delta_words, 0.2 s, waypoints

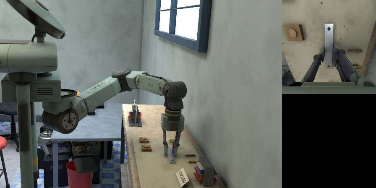R 141 502 1172, 0 100 0, 100 0 5, 22. Base. Camera 531, 1 23 97, 100 -5 0

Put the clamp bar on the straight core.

R right 0 ccw 1 close 7 B499500500
